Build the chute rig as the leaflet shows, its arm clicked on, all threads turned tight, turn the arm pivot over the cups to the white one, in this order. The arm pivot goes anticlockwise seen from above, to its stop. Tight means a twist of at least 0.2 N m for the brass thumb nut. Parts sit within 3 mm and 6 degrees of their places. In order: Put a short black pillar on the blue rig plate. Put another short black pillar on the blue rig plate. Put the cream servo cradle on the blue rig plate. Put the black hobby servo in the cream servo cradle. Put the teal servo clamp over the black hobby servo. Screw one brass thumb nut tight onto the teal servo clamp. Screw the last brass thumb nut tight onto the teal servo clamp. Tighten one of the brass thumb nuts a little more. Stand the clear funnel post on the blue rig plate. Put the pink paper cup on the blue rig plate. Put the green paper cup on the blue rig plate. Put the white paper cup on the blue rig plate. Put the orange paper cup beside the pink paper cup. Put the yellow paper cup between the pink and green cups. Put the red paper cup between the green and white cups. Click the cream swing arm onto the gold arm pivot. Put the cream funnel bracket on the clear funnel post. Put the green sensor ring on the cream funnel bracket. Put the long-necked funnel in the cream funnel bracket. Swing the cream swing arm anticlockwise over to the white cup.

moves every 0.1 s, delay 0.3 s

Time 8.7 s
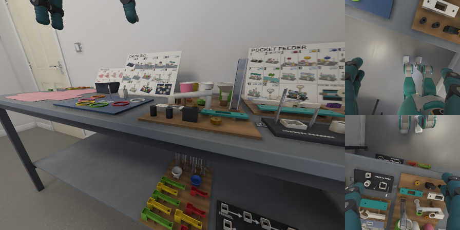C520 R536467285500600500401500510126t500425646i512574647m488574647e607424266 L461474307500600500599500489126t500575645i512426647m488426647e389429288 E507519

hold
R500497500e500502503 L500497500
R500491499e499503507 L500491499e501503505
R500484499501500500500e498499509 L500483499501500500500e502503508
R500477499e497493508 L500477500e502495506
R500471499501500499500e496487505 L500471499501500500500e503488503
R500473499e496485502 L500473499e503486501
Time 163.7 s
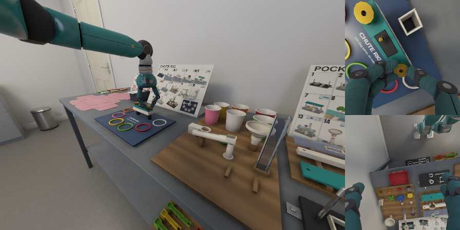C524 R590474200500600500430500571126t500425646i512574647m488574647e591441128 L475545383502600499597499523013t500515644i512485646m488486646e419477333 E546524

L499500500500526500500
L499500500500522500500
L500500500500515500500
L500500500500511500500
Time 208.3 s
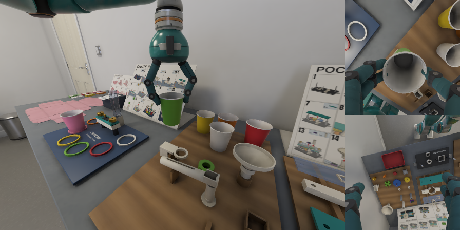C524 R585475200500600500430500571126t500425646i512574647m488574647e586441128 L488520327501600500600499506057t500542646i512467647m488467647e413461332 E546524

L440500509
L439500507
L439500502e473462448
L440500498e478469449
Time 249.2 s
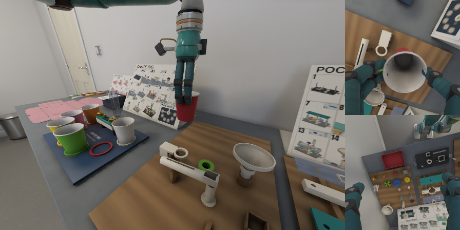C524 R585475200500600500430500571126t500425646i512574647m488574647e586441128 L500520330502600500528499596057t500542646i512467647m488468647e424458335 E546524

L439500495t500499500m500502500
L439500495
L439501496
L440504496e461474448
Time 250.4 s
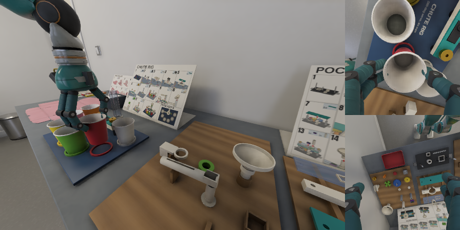C524 R585475200500600500430500571126t500425646i512574647m488574647e586442129 L438541326501600500528500596057t500542646i512467647m488468647e381438302 E546524

hold
hold
L500503499
L501507499
L501508499
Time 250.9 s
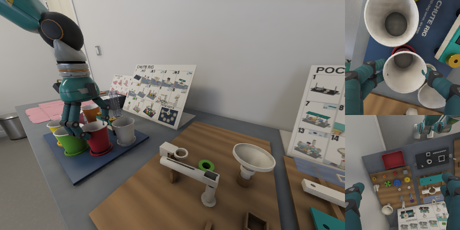C524 R585475200500600500430500571126t500425646i512574647m488574647e586441129 L438544326501600500528499596057t500542646i512467647m488468646e382439304 E546524

L500506500
L500504500
hold
L500500500
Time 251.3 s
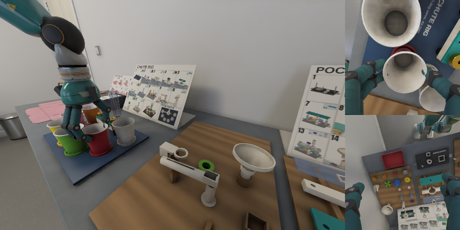C524 R585475200500600500430500571126t500425646i512574647m488574647e586441129 L438546325501600500528500596057t500542646i512467647m488468646e383441305 E546524

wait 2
L500499500t500499500i500501500
L500498500t500501500i500499500m500499500
Lt500503500i500497500m500498500
Lt500504500i500496500m500496500
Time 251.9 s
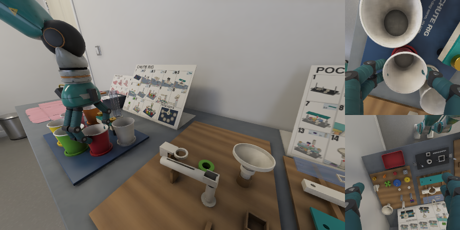C524 R585475200500600500430500571126t500425646i512574647m488574647e586441129 L438547325501600500528499596057t500542646i512467647m488468646e383441305 E546524

Lt500505500i500495500m500495500
Lt500509500i500486500m500485500
Lt500506500
L500498500t500502500
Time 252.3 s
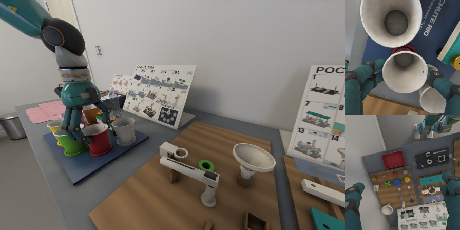C524 R585475200500600500430500571126t500425646i512574647m488574647e586441129 L438547325501600500528499596063t500545646i512465647m488466646e383441305 E546524

L500491500
L500484500500500501500
L500482500
L500484500
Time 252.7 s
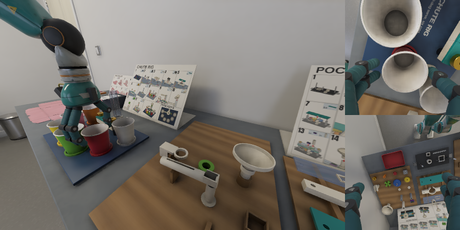C524 R585475200500600500430500571126t500425646i512574647m488574647e586441129 L438546325501600500528499596081t500551646i512452647m488452646e383440304 E546524

L500491500
hold
hold
L507494500500499500500t500495500i500504500m500505500
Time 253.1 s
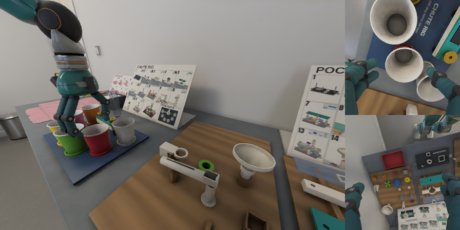C524 R585475200500600500430500571126t500425646i512574647m488574647e586441129 L438539325500600500528499596081t500550646i512452647m488452646e381437301 E546524

L515489500500498500500t500487500i500512500m500513500
L528492501500497500500
L540497501500495500500i500512500m500512500
L551499500500493500500i500505500m500505500
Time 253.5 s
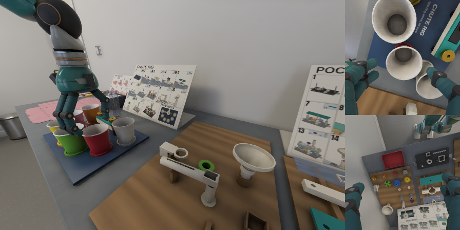C524 R585475200500600500430500571126t500425646i512574647m488574647e586441128 L440536325500600500527500596077t500548646i512453647m488454646e382438302 E546524

L557499497500492500500t500495499i500505500m500505500
L559499490500492500500t500495500i500504500
L557499482500491500500t500497500e549525537
L553499473500491500500t500498500i500502500e551521532
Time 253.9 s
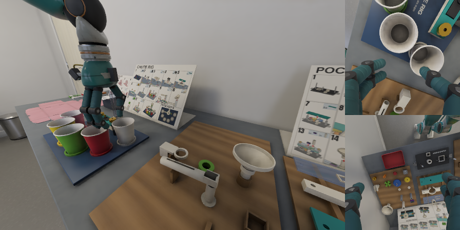C524 R585475200500600500430500571126t500425646i512574647m488574647e586442129 L459535325500600500518500598055t500537646i512465647m488466646e393449319 E546524

L550499467501492499500e555520526
L547502462500492500500e558522522
L547496462500491499500e560516514
L544500460499491499500e564516509
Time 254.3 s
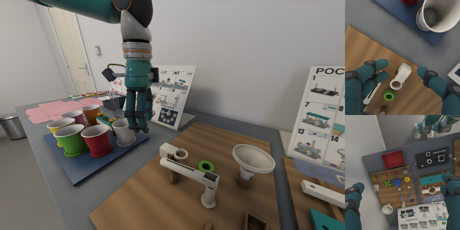C524 R585476199500600500430500571126t500425646i512574647m488574647e586443129 L484535315499600500506500600048t500533646i512468647m488468646e416461333 E546524

L543501462500492499500e563514504
L538500468500493499500
L530501475500494500500
L517509483
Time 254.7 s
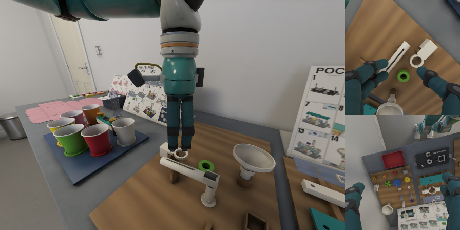C524 R585476200500600500430500571126t500425646i512574647m488574647e586442129 L504534298500600500493500600048t500533645i512468647m488468646e444467338 E546524

L508514491500499499500
L503510497499499499500
hold
hold
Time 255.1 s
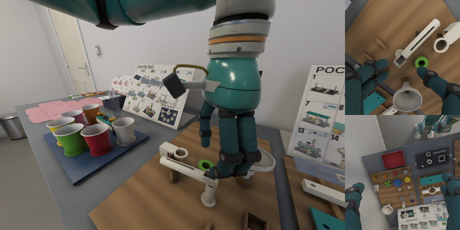C524 R585475200500600500430500571126t500425646i512574647m488574647e586441129 L515536288499600501486499599048t500533645i512468647m488468646e458471336 E546524

hold
L500508501
L500517501
L500521501
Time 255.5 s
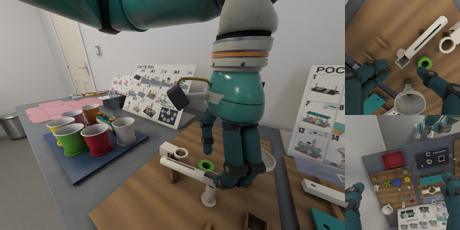C524 R585475199500600500430500571126t500425646i512574647m488574647e586441128 L515538288500600500485500599048t500533645i512468647m488468646e458472336 E546524

L500520500
L500519500
L500519500
L500517500
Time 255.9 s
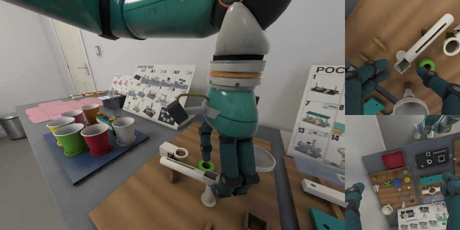C524 R585475200500600500430500571126t500425646i512574647m488574647e586441129 L515545289500600500485500599048t500533645i512468647m488468646e458477336 E546524

L500515500
L500509500
hold
hold
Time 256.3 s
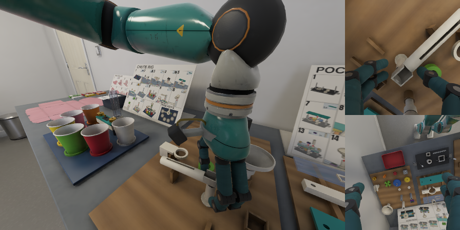C524 R585475200500600500430500571126t500425646i512574647m488574647e586441129 L516553289500600500485500599048t500533645i512468647m488468646e458482335 E546524

Lt500496500i500504500m500504500
Lt500495500i500505500m500505500
Lt500495500i500505500
Lt500495500i500505500m500505500
Lt500495500i500505500m500505500
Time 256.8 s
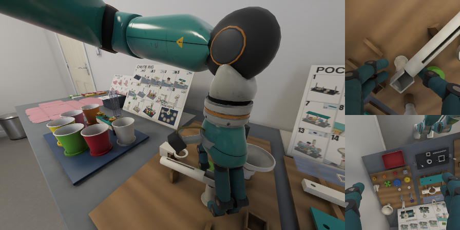C524 R585475200500600500430500571126t500425646i512574647m488574647e586441129 L515554288500600500485500599043t500530645i512471647m488471646e458482335 E546524

Lt500495500i500505500
Lt500495500i500505500m500505500
Lt500495500i500505500m500504500
Lt500495500i500505500m500504500
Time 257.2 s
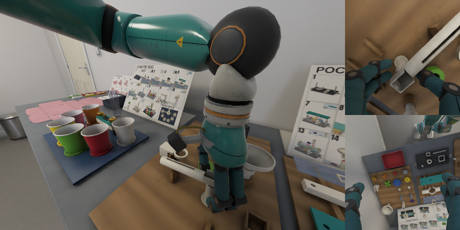C524 R585475200500600500430500571126t500425646i512574647m488574647e586441129 L515554288500600500485500599031t500525645i512476647m488476646e458482335 E546524

Lt500495500i500505500m500504500
Lt500495500i500505500m500504500
Lt500495500i500505500m500504500
Lt500495500i500505500m500504500
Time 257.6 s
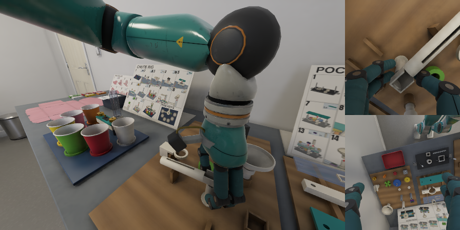C524 R585475200500600500430500571126t500425646i512574647m488574647e586441129 L515554289500600500485500599021t500519645i512482647m488481646e458482335 E546524

Lt500495500i500505500m500504500
Lt500499500i500501500m500504500
Lt500501499m500505500
Lm500505500
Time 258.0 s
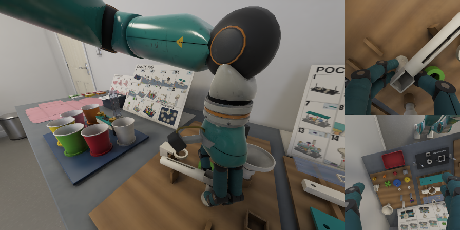C524 R585475200500600500430500571126t500425646i512574647m488574647e586441129 L515554289500600500485500599011t500514646i512486647m488485646e458482335 E546524

Lt500493498i500506498m500503499
Lt500482493i500513495m500509496
Lt500481492i500514494m500509495
Lt500481491i500515493m500512494
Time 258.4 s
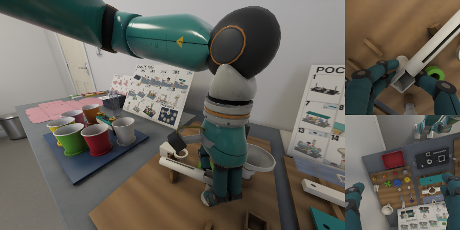C524 R585475200500600500430500571126t500425646i512574647m488574647e586441129 L515554289500600500485500599011t500515645i512487647m488488647e458482335 E546524

Lt500482491i500517493m500514494
hold
Lt500482491
Lt500481491i500517493
